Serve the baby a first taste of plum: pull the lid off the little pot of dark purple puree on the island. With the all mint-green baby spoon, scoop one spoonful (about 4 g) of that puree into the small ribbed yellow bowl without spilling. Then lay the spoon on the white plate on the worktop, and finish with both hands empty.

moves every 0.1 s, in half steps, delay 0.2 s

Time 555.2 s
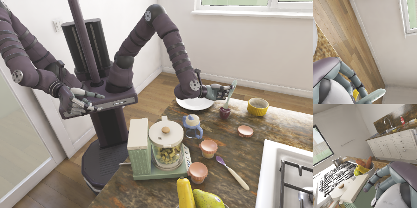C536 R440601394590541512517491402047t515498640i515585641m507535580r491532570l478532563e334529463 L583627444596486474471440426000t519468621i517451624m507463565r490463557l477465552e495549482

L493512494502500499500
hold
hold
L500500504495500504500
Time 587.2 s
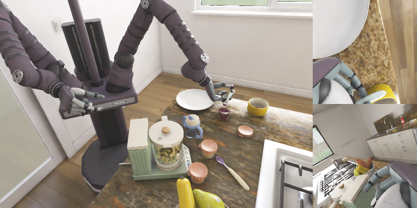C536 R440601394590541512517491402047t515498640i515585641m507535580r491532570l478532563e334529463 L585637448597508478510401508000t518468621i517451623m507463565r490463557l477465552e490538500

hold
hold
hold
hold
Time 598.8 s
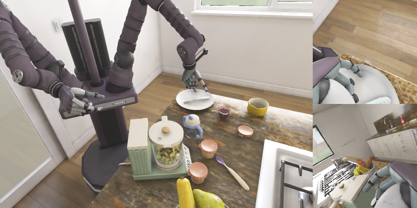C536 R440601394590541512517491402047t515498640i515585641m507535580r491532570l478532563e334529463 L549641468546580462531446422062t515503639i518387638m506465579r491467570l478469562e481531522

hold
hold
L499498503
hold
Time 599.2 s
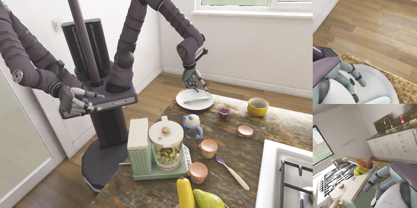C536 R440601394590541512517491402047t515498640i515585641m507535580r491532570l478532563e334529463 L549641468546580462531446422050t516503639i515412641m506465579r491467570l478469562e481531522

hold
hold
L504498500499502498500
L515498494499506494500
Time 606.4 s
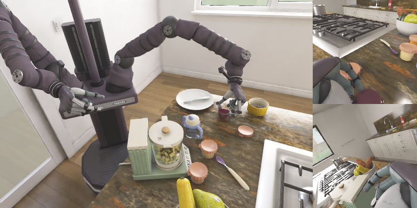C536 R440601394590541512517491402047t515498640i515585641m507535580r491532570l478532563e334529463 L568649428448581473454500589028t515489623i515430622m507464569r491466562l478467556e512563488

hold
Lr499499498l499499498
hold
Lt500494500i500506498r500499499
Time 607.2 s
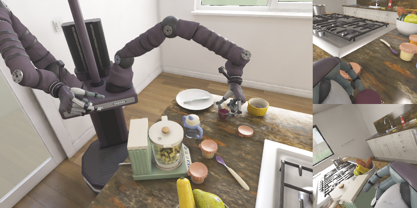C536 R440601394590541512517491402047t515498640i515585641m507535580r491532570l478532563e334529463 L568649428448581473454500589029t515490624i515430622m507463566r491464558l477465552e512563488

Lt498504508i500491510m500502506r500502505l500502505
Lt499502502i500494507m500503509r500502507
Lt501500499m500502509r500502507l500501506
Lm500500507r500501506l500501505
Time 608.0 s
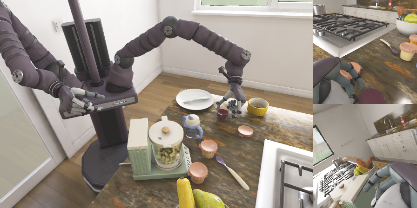C536 R440601394590541512517491402047t515498640i515585641m507535580r491532570l478532563e334529463 L568650428448581473454500589037t515495631i515420632m507465578r492468569l478468561e512563488

L488502497
L488504497
L490502498m500500499
hold
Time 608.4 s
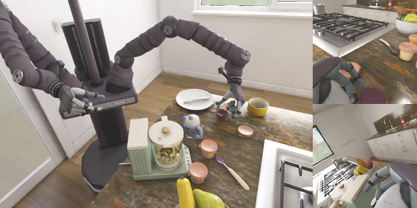C536 R440601394590541512517491402047t515498640i515585641m507535580r491532570l478532563e334529463 L567650427448581473454500589038t515495631i515420632m506465581r492468570l478469562e511563488

hold
hold
hold
hold
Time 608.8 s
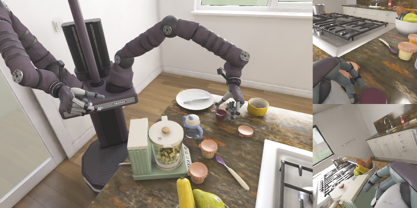C536 R440601394590541512517491402047t515498640i515585641m507535580r491532570l478532563e334529463 L566650427448581473454500589038t515495631i515420632m506465580r492468570l478469562e511563488

hold
hold
Lt500498497i500505493
Lt500495492
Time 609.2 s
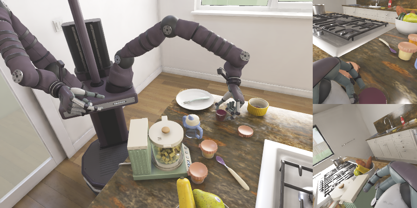C536 R440601394590541512517491402047t515498640i515585641m507535580r491532570l478532563e334529463 L566650427447581473454500589038t515495631i515420632m506465580r492468570l478469562e511563488

Li500505493
Lt500497495i500505497
Lt500494498
Lt500495499i500505500
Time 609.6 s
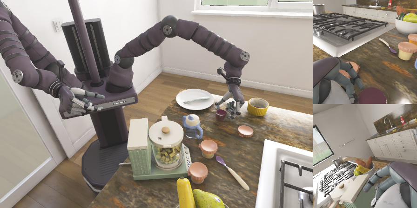C536 R440601394590541512517491402047t515498640i515585641m507535580r491532570l478532563e334529463 L566650427447581473454500589030t515490624i515426624m506465580r492468570l478469562e511563488

Li500505500
Li500502499
Lt501495499i501504498m500500497r500500498l500499499
Lt500492499i501506497m500500496r500500496l500500497
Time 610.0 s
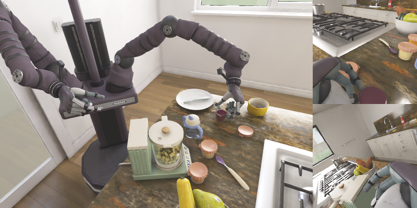C536 R440601394590541512517491402047t515498640i515585641m507535580r491532570l478532563e334529463 L566650427448581473454500589024t515487622i515431623m506465580r492468570l478469562e511563488

Li501507497m500500496l500500497
Lt500494499i501506498m501500496r500500496l500499497
Lt501497499i501504499m501500496r500499496l500499497
Lm500500496l500499497
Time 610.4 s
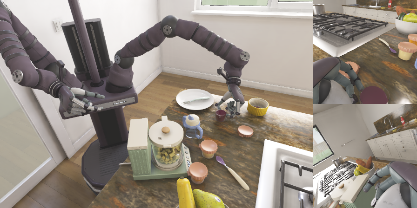C536 R440601394590541512517491402047t515498640i515585641m507535580r491532570l478532563e334529463 L566651427447581473454500589022t515485622i515431622m506465576r492468567l478468560e511563488

Lm500500496r499499497l500499497
Lm500499497r499499498
hold
Lt500497500i500503500m500499499r500499499l500499499
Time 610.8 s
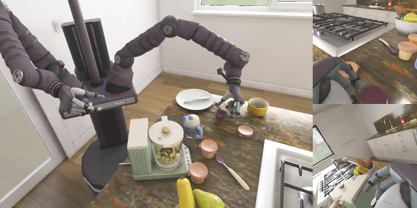C536 R440601394590541512517491402047t515498640i515585641m507535580r491532570l478532563e334529463 L566651427448581473454500589022t515485622i515431623m507465571r491467562l478467556e511563488

Lt501503508i499495508m500500501
Lt501515516i498479515m500501504r500500502l500500501
Lt501530516i499468515m500501507r500502506l500502504
Lt497533506i501470508m500500508r500501507l500502506
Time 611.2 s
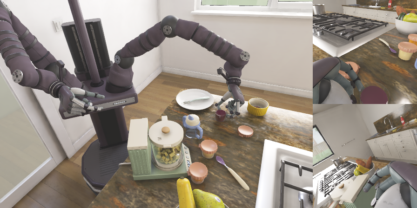C536 R440601394590541512517491402047t515498640i515585641m507535580r491532570l478532563e334529463 L566650427448581473454500589023t515485624i515430626m507463569r491466560l478466554e511563488

Lt501521499i502485502m500500506r500501507l500501506
Lt500509498i502492500l500501504
hold
Li500497500
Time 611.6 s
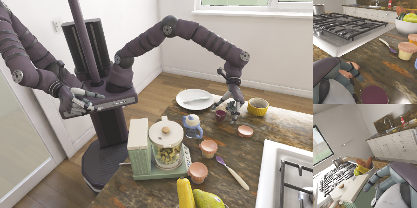C536 R440601394590541512517491402047t515498640i515585641m507535580r491532570l478532563e334529463 L566650427448581473454500589076t515520638i514394641m507464579r491467568l478468560e511563488

Lt499502499
hold
hold
hold
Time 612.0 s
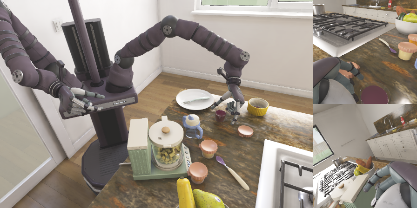C536 R440601394590541512517491402047t515498640i515585641m507535580r491532570l478532563e334529463 L566650427448581473454500589081t515523638i515390641m507465580r491467570l478468562e511563488

Lt502500500
Lt501500500
hold
hold
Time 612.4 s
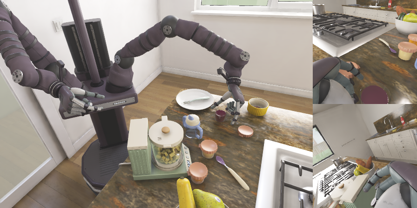C536 R440601394590541512517491402047t515498640i515585641m507535580r491532570l478532563e334529463 L566650427448581473454500589082t515525637i515390641m507465580r491467570l478468562e511563488

hold
hold
hold
hold
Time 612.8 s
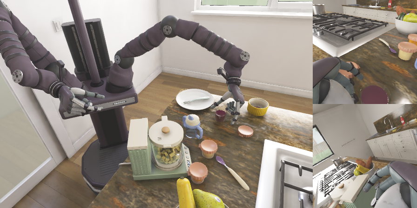C536 R440601394590541512517491402047t515498640i515585641m507535580r491532570l478532563e334529463 L566650427448581473454500589082t516525637i515390641m507465580r491467570l478468562e511563488

hold
hold
hold
hold
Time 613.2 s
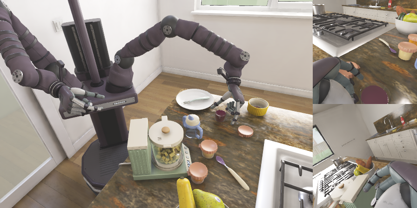C536 R440601394590541512517491402047t515498640i515585641m507535580r491532570l478532563e334529463 L566650427448581473454500589082t516525637i515390641m507465580r491467570l478468562e511563488

hold
hold
hold
hold
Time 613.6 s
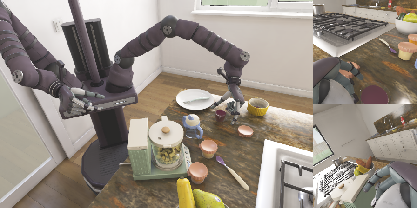C536 R440601394590541512517491402047t515498640i515585641m507535580r491532570l478532563e334529463 L566650427448581473454500589082t516525637i515390641m507465580r491467570l478468562e511563488

hold
hold
hold
hold
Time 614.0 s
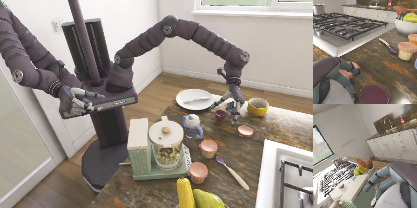C536 R440601394590541512517491402047t515498640i515585641m507535580r491532570l478532563e334529463 L566650427448581473454500589082t516525637i515390641m507465580r491467570l478468562e511563488

hold
hold
hold
hold
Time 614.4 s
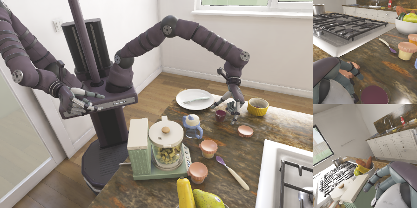C536 R440601394590541512517491402047t515498640i515585641m507535580r491532570l478532563e334529463 L566650427448581473454500589082t516525637i515390641m507465580r491467570l478468562e511563488

hold
hold
hold
hold
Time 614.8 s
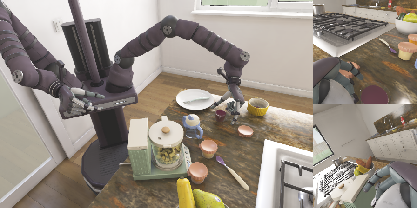C536 R440601394590541512517491402047t515498640i515585641m507535580r491532570l478532563e334529463 L566650427448581473454500589082t516525637i515390641m507465580r491467570l478468562e511563488

hold
hold
hold
hold
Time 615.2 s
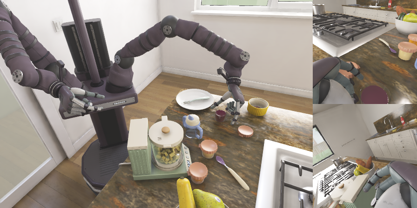C536 R440601394590541512517491402047t515498640i515585641m507535580r491532570l478532563e334529463 L566650427448581473454500589082t516525637i515390641m507465580r491467570l478468562e511563488

hold
hold
hold
hold
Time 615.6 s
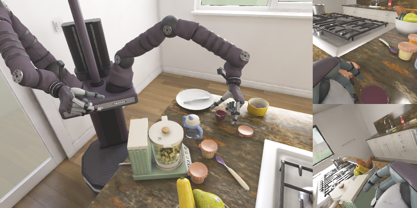C536 R440601394590541512517491402047t515498640i515585641m507535580r491532570l478532563e334529463 L566650427448581473454500589082t516525637i515390641m507465580r491467570l478468562e511563488

hold
hold
hold
hold
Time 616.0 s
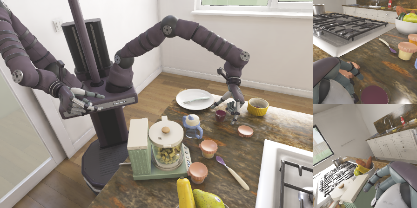C536 R440601394590541512517491402047t515498640i515585641m507535580r491532570l478532563e334529463 L566650427448581473454500589082t516525637i515390641m507465580r491467570l478468562e511563488

hold
hold
hold
hold
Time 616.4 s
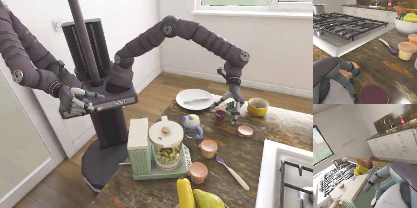C536 R440601394590541512517491402047t515498640i515585641m507535580r491532570l478532563e334529463 L566650427448581473454500589082t516525637i515390641m507465580r491467570l478468562e511563488

hold
hold
hold
hold
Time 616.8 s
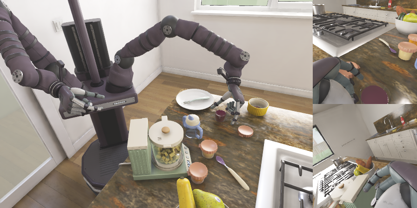C536 R440601394590541512517491402047t515498640i515585641m507535580r491532570l478532563e334529463 L566650427448581473454500589082t516525637i515390641m507465580r491467570l478468562e511563488

hold
hold
hold
hold
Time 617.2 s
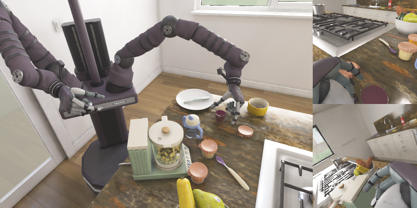C536 R440601394590541512517491402047t515498640i515585641m507535580r491532570l478532563e334529463 L566650427448581473454500589082t516525637i515390641m507465580r491467570l478468562e511563488

hold
hold
hold
hold
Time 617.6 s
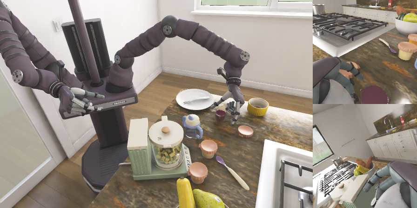C536 R440601394590541512517491402047t515498640i515585641m507535580r491532570l478532563e334529463 L566650427448581473454500589082t516525637i515390641m507465580r491467570l478468562e511563488

hold
hold
hold
hold
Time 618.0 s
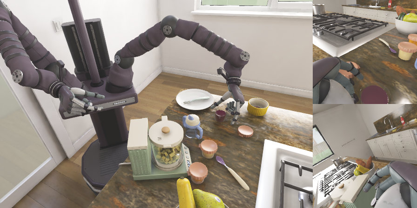C536 R440601394590541512517491402047t515498640i515585641m507535580r491532570l478532563e334529463 L566650427448581473454500589082t516525637i515390641m507465580r491467570l478468562e511563488

hold
hold
hold
hold
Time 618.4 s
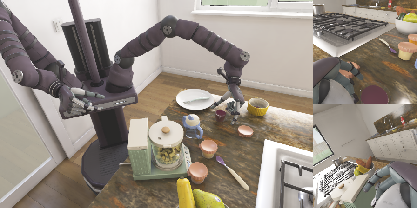C536 R440601394590541512517491402047t515498640i515585641m507535580r491532570l478532563e334529463 L566650427448581473454500589082t516525637i515390641m507465580r491467570l478468562e511563488

hold
hold
hold
hold
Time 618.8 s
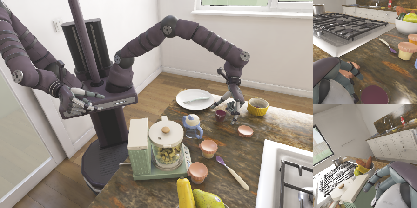C536 R440601394590541512517491402047t515498640i515585641m507535580r491532570l478532563e334529463 L566650427448581473454500589082t516525637i515390641m507465580r491467570l478468562e511563488

hold
hold
hold
hold
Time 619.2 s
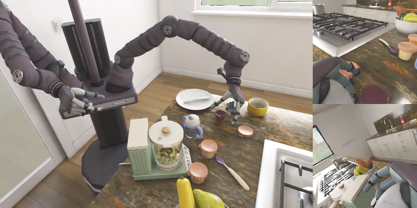C536 R440601394590541512517491402047t515498640i515585641m507535580r491532570l478532563e334529463 L566650427448581473454500589082t516525637i515390641m507465580r491467570l478468562e511563488

hold
hold
hold
hold
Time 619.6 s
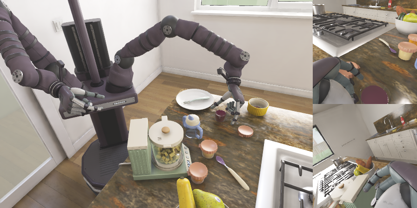C536 R440601394590541512517491402047t515498640i515585641m507535580r491532570l478532563e334529463 L566650427448581473454500589082t516525637i515390641m507465580r491467570l478468562e511563488

hold
hold
hold
Lt500497501i500502500
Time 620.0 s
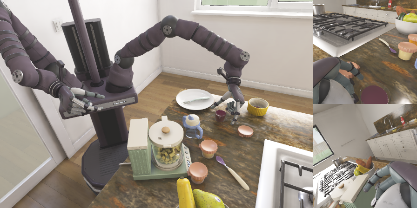C536 R440601394590541512517491402047t515498640i515585641m507535580r491532570l478532563e334529463 L566650427448581473454500589082t516525637i515390641m507465580r491467570l478468562e511563488

L496494500t499488503i500505500
L495488498i500505500
L491482495i500505500
L489478494t500496500i500505500
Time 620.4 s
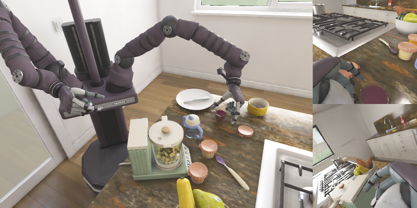C536 R440601394590541512517491402047t515498640i515585641m507535580r491532570l478532563e334529463 L566650427447581473454500589076t516520638i515393641m507465580r491467570l478468562e511563488

L488478492t500497500i500505500
L491480493t500497500i500505500
Lt500496500i500505500
L495492498i500505500
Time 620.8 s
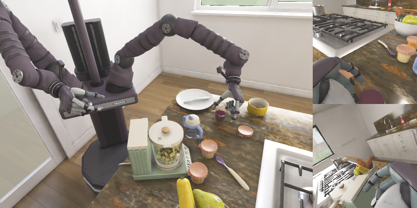C536 R440601394590541512517491402047t515498640i515585641m507535580r491532570l478532563e334529463 L565648426448581473454500589063t515511640i515400641m507465580r491467570l478468562e510561488

Lt500497500i500505500
Lt500496500i500505500
Li500505500
Lt500496500i500505500
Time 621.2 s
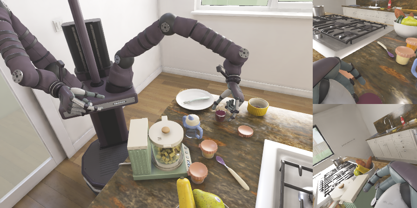C536 R440601394590541512517491402047t515498640i515585641m507535580r491532570l478532563e334529463 L565646425448581473454500589056t515506640i515406641m507465580r491467570l478468562e509560488

Lt500495500i500505500
Li500505500
Lt500496500i500505500
Lt500497500i500505500
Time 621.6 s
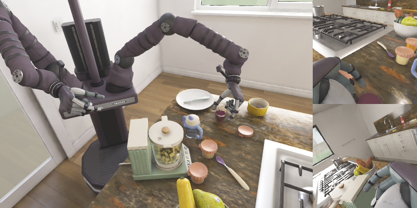C536 R440601394590541512517491402047t515498640i515585641m507535580r491532570l478532563e334529463 L564646425448581473454500589048t515501640i515413641m507465580r491467570l478468562e509560488

Li500505500
Lt500498500i500505500
Lt500498500i500505500
Lt500498500i500505500
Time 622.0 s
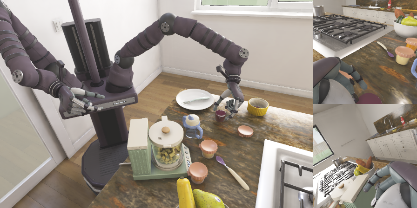C536 R440601394590541512517491402047t515498640i515585641m507535580r491532570l478532563e334529463 L564646425448581473454500589040t515497640i515419641m507465580r491467570l478468562e509560488

Lt500501500i500505500
Lt500504500i500505500
Li500505500
Li500505500
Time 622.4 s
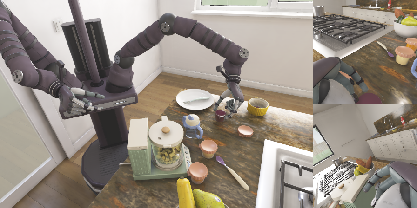C536 R440601394590541512517491402047t515498640i515585641m507535580r491532570l478532563e334529463 L564646425448581473454500589035t515495640i515426641m507465580r491467570l478468562e509560488

Li500505500
Li500505500
Li500505500
Li500505500
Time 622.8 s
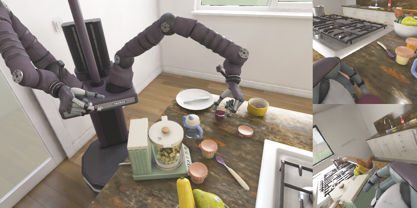C536 R440601394590541512517491402047t515498640i515585641m507535580r491532570l478532563e334529463 L564646425448581473454500589036t515499640i515432641m507465580r491467570l478468562e509560488

Li500502500
Lt500492500i500506498m500500499r500500499
L499496503t501485500i501512496m500500496r500500496l500499497
L499494503t501480499i502517494
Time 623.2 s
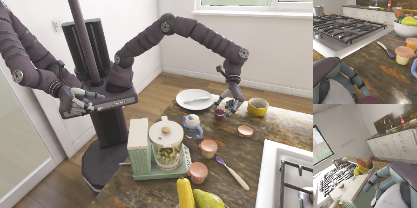C536 R440601394590541512517491402047t515498640i515585641m507535580r491532570l478532563e334529463 L564646425448581473454500589034t515499640i515436641m507465580r491467570l478468562e509560488

L498492501t501483499m500500496r500500496l500500497
L496490502t501480498i502521493m500500496r500499496l500499497
L496490502m500500496
Lm500500496r500499497l500499497
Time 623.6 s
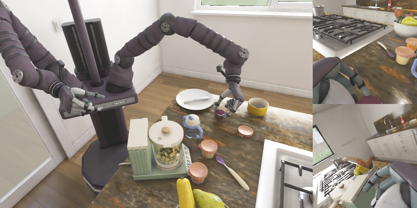C536 R440601394590541512517491402047t515498640i515585641m507535580r491532570l478532563e334529463 L565646425447581473454500589030t515495640i516436641m507464575r491467566l478468559e509560488

Lt500482498i502521493m500500496r500499497l500499497
L498496501
Lm500499497r500499497l500499497
hold
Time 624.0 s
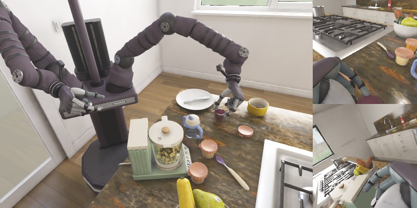C536 R440601394590541512517491402047t515498640i515585641m507535580r491532570l478532563e334529463 L564645425448581473454500589030t515495640i515435641m507464570r491466561l478466555e509559488

Lt501482498m500499498r500499498l499499498
hold
hold
L498494501
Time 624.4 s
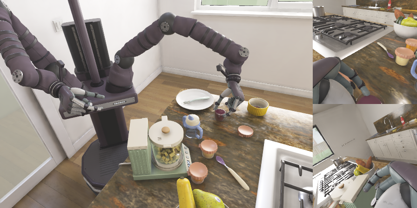C536 R440601394590541512517491402047t515498640i515585641m507535580r491532570l478532563e334529463 L565645425448581473454500589030t515495640i515435641m507463567r491465558l477465552e509559488

L498490501
L497482499
L498474496
L497466488500498500500
